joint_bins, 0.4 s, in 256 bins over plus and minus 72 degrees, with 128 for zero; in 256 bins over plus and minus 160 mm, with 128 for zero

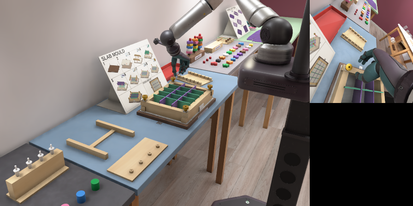R joints 35 66 45 90 96 -79 -32, 540 -146 980, 1 1 -100, -21 -98 -1, 34, tips 16 22 124, 24 71 125, 6 71 125, -10 40 66, -22 39 59. Torso joints 860. Base. Camera -125 1206 1524, 46 -77 -44, -86 -52 1

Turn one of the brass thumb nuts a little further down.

145 115 125 162 83 164 105 91 128 128 128 128 128 128 128 128 128 128 128 128 128 128 128 129 128 128 128
